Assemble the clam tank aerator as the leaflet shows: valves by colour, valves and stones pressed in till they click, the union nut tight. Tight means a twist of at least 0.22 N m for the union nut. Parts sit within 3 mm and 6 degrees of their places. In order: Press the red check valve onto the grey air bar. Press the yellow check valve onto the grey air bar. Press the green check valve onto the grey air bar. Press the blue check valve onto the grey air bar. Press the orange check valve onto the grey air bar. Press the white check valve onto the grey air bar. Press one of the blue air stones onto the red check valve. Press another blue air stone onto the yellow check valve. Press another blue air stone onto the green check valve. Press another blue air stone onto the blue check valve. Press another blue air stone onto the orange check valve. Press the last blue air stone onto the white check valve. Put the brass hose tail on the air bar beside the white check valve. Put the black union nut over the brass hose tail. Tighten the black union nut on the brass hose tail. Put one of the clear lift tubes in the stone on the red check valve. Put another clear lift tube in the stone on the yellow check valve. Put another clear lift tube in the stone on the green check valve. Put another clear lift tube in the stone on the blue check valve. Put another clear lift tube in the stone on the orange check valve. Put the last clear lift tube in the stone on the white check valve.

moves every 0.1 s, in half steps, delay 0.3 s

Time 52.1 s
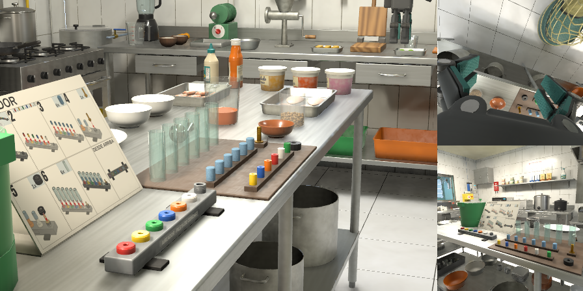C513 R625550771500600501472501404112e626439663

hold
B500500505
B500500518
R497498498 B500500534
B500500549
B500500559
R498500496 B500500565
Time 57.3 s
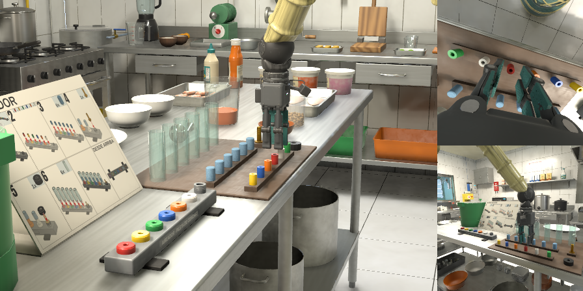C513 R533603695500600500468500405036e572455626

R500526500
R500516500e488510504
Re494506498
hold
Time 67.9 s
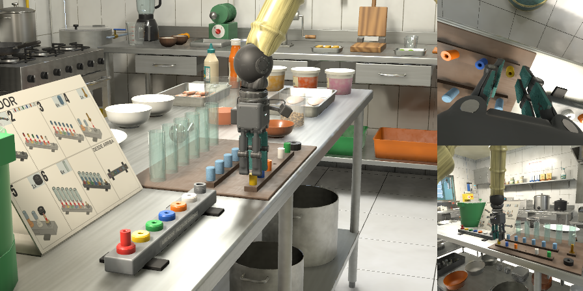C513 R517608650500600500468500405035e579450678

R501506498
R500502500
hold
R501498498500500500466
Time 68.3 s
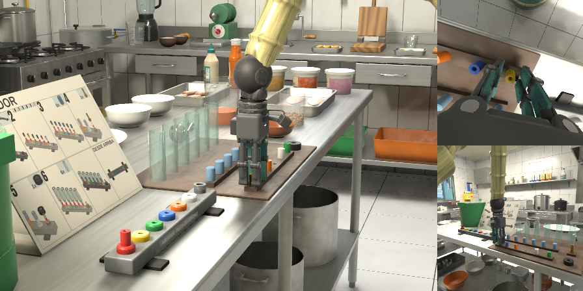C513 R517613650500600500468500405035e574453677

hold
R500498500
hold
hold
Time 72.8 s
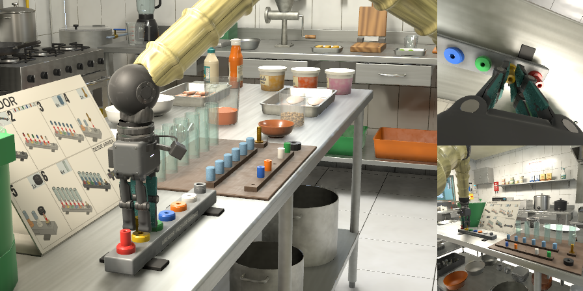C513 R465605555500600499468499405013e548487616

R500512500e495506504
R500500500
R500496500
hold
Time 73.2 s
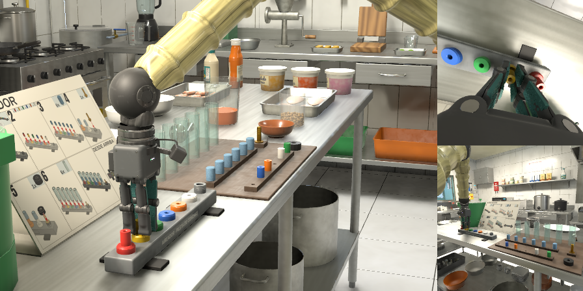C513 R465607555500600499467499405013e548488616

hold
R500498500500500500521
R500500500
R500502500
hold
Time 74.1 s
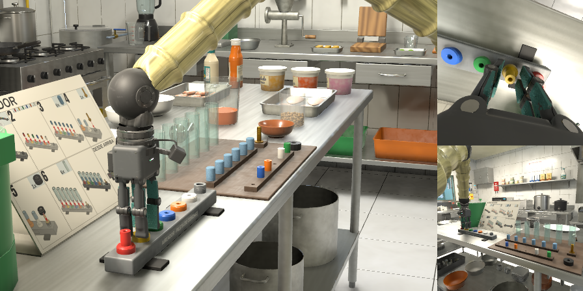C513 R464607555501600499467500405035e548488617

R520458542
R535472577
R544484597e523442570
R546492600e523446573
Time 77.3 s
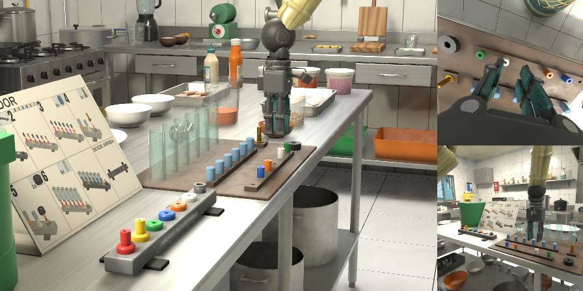C513 R536597710499600499468499405035e614449721

R504516515e482498488
Re489496491
hold
hold
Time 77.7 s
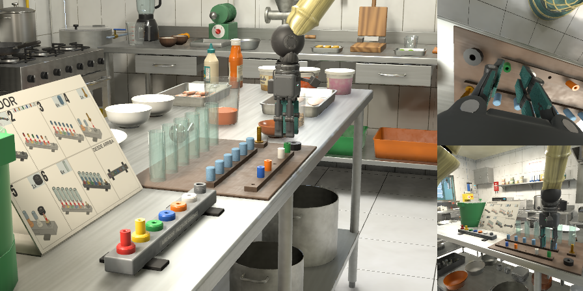C513 R542603723500600499468499405035e618452727

R502516501
R503532502
R503538502
R502534501
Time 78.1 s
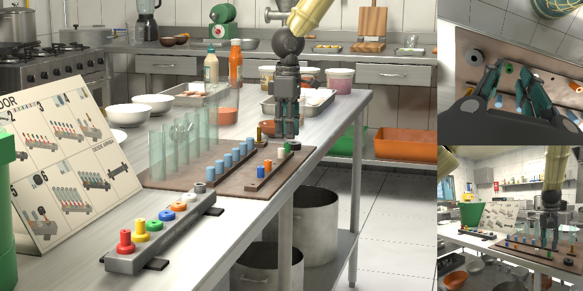C513 R542603724500600500468500405035e617451726

R500524500
R501514498500500500466
R501506498
hold
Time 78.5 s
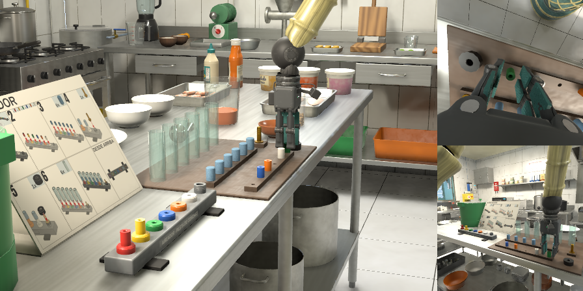C513 R543611724500600500467500405035e611454726

hold
hold
hold
hold
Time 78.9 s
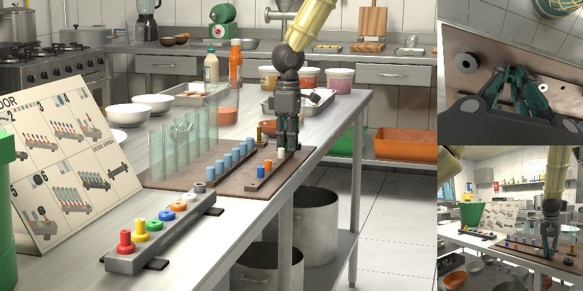C513 R543613724500600500467500405014e609455726

R500494500
R500488500
R501474498
R499460494e531484497
R492442480e536478490
R482432459e528472476
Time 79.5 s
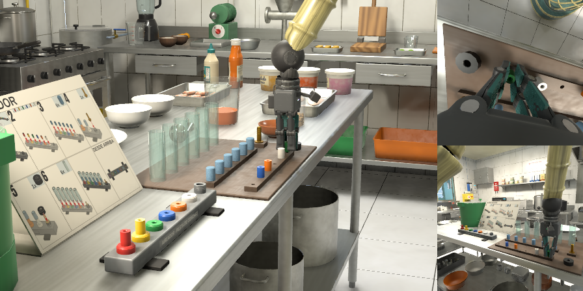C513 R543612724500600500468500405013e610455726

R470442437e504472462
R462460417e478480457
R456478408e461486454
R455492405e450492452
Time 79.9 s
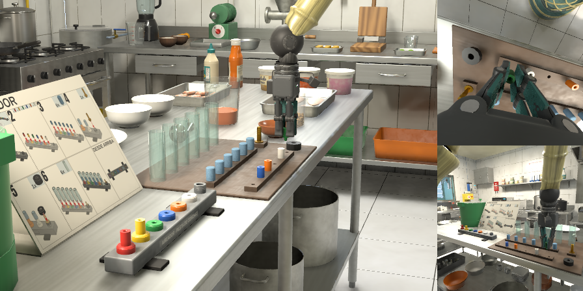C513 R541600720500600500467500405013e617449723

R455496405e448496451
R455498405e448498451
R455500405e448500448
R455500405e449502447
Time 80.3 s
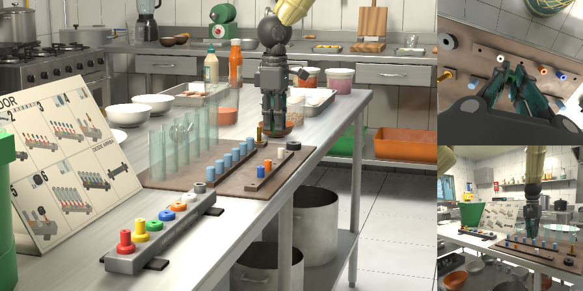C513 R531594701501600500467501405013e609445712

R455500405e451504448
R454500407e452506446
R455500405e453508444
R454500404499500502500e456510444
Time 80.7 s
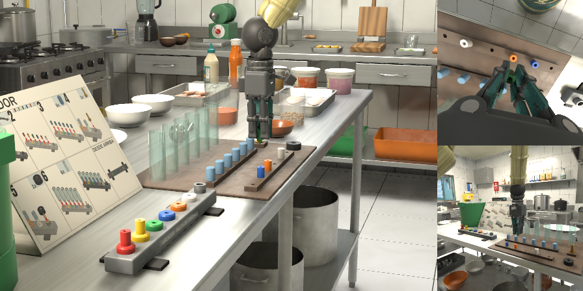C513 R522594679501600500467500405013e597445699

R454500404e457512442
R454500404e457514442
R454500407e460514442
R454500407e461516440
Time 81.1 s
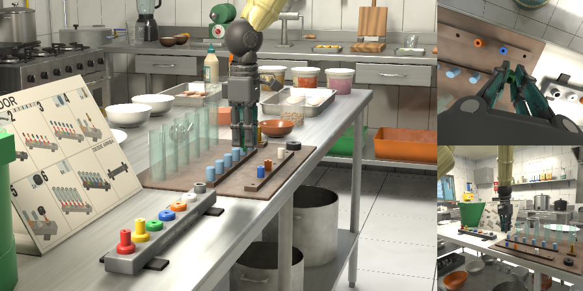C513 R511594658500600500468501405013e586446685

R455500405e462520441
R455500405e462522441
R455500405e463522439
R454500404e466524439
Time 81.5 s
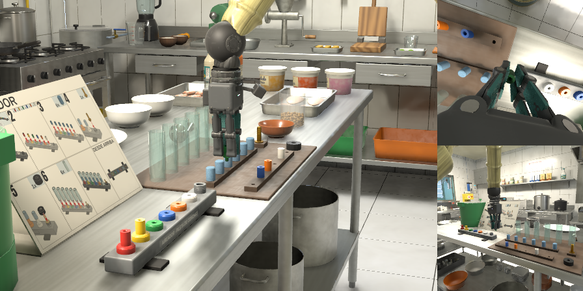C513 R501594637500600500468500405013e577449671

R455500405e466528439
R455500405e468530440
R454498407e469532438
R454500407e471534439
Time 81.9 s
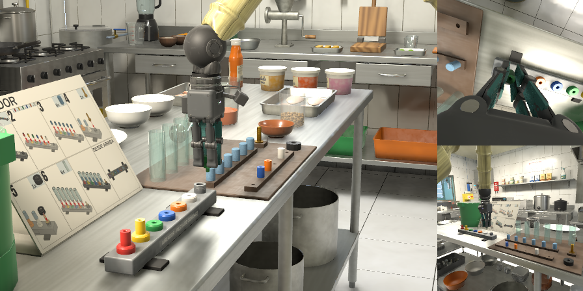C513 R491594616500600500468500405013e569454657

R455500405e471536439
R456502408e472540438
R458504412e474542442
R462506420e476540446
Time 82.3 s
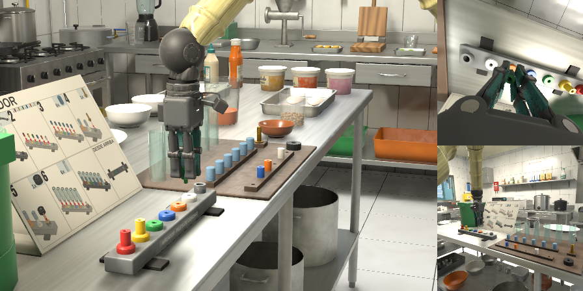C513 R481594595500600500468500405013e562461643

R472508441e482532459
R482508462e488524475
R492506483e493512488
Re498502496
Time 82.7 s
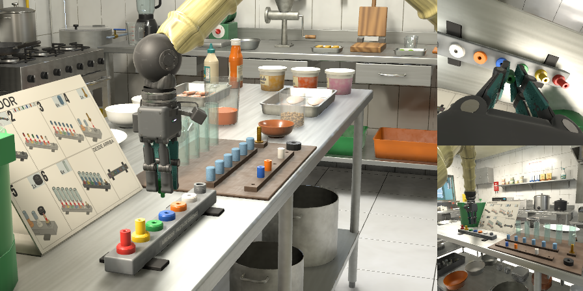C513 R472595575501600500468500405013e556471629

hold
hold
R499518497501500498500
R499536494502500497500
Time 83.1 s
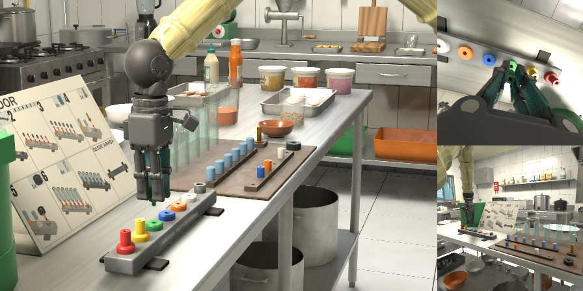C513 R469596570500600500468500405013e554474626

R499540494
R499532497
R500524500
R502524501
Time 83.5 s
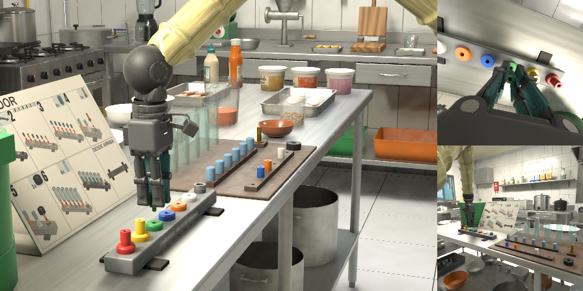C513 R469600569501600500468501405013e553476624

R500532500
R500538500
R500534500
R500526500
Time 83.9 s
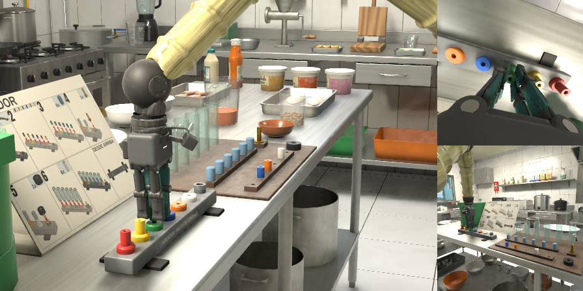C513 R469605569501600500468500405013e551479623

R500512500e495506504
R500500500e498500506
R500496500
hold
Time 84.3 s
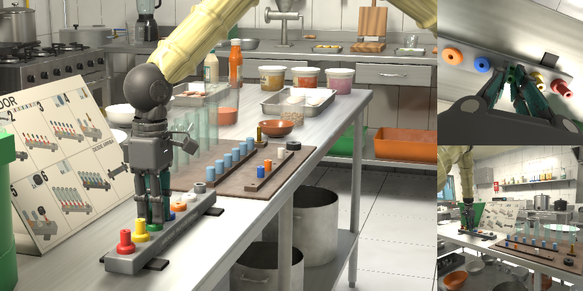C513 R469607569501600500468500405013e551480623

hold
R500498500500500500521
R500500500
hold
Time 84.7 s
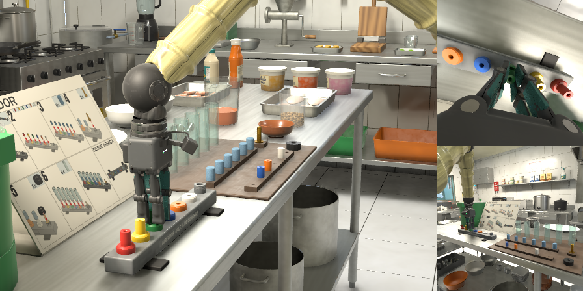C513 R469607569501600500468501405013e550480624

hold
R500496500
R502488501
R502468501
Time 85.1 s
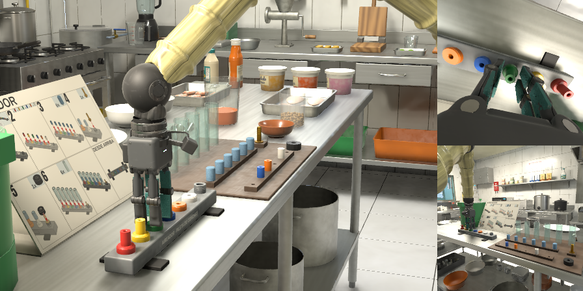C513 R469607569501600500468501405035e550480624

R506454506
R522460539
R540472573
R550484591500500500500e530446566
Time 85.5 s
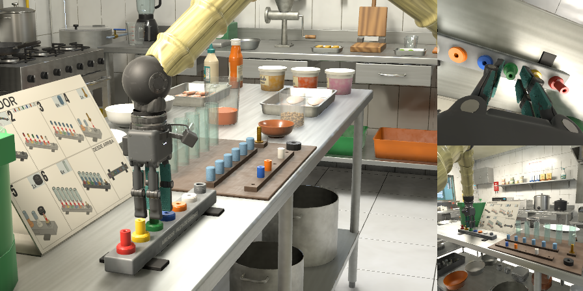C513 R469602569501600500468501405035e552478624

R554492596
R554498596
R554498596
R554498596
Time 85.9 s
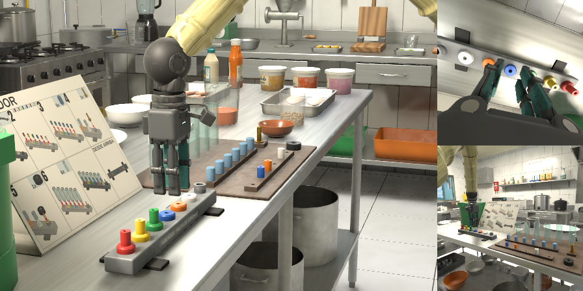C513 R478597586501600500468500405035e558467634

R554498596e532466567
R555500594500500500500e534470568
R554500596e536472565
R554500596e537474561
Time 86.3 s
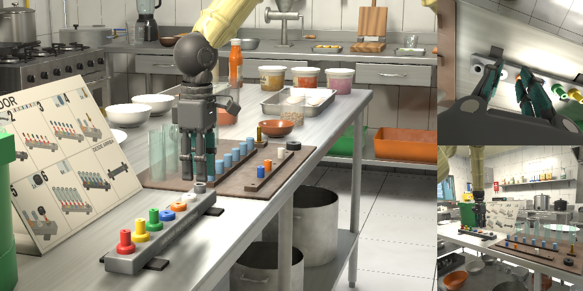C513 R490596607501600500468500405035e565457648

R552498595e537476561
R552500595e539478560
R554500596e541480561
R555502594e542484559
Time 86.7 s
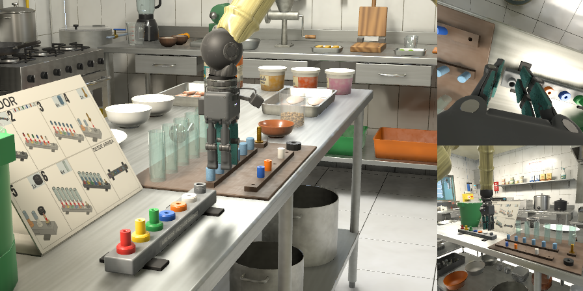C513 R502596628500600500468500405035e574451663

R553504593e540486558
R549510588
R543518579500500500500
R530524556
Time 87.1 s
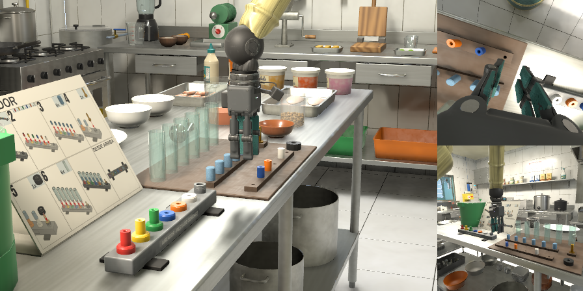C513 R514597650500600500468500405035e583446678

R518526531
R507516512
hold
hold
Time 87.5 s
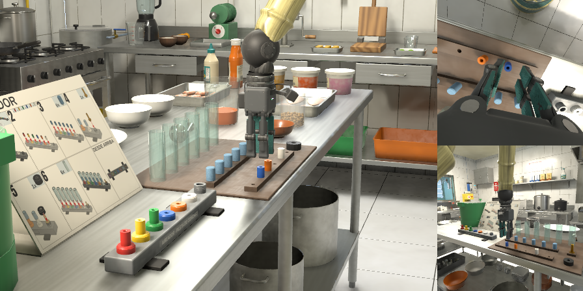C513 R522601665500600499468499405035e589446689

R500500500
hold
hold
R498500499
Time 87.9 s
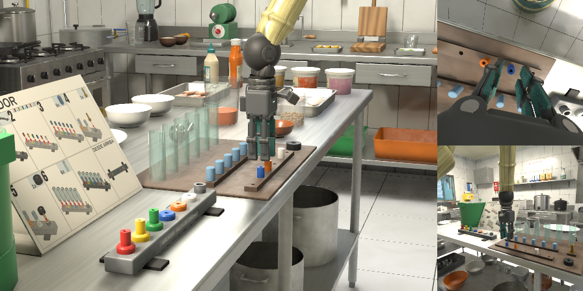C513 R523602666500600499468500405035e588446688

hold
hold
R498516496
R499532494
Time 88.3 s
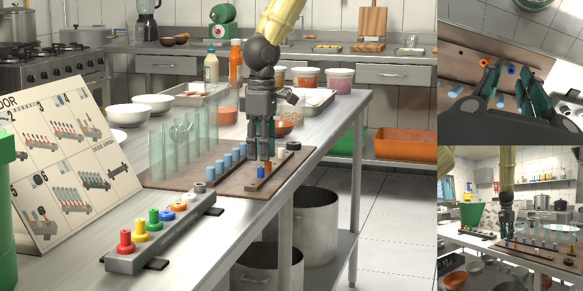C513 R523603666500600500468500405035e588446688

R499540494
R499538497
R500528500
R500516500502500501466
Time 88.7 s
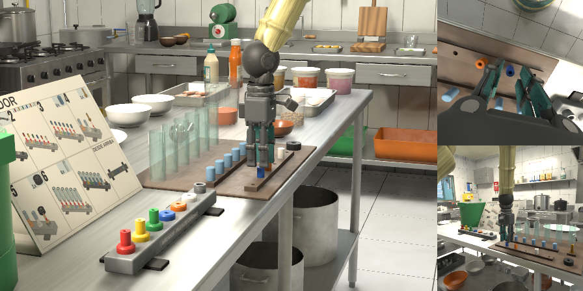C513 R522608665500600500468500405035e584448687

hold
hold
hold
hold
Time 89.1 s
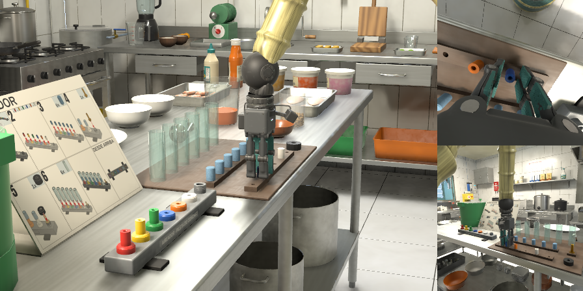C513 R522613665500600500468500405028e579451684

hold
hold
hold
hold
hold
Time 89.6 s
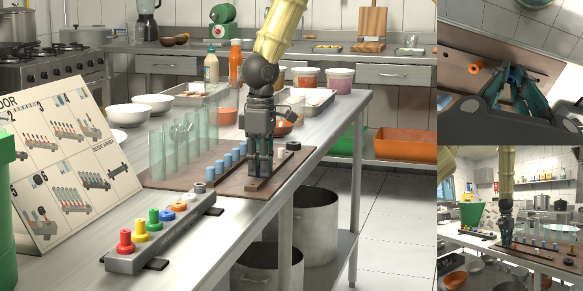C513 R522613665500600500468500405013e579451684

R503498499
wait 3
R500496500
R501488498e510498514
R501474498e522490517
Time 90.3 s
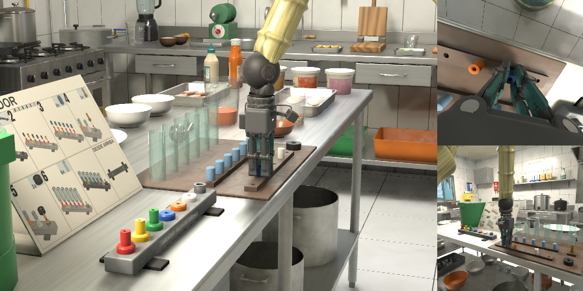C513 R522613665500600500468500405013e579451684

R498458496e531482511
R487440477e535476502
R475430454e529476488
R461442433e508486470
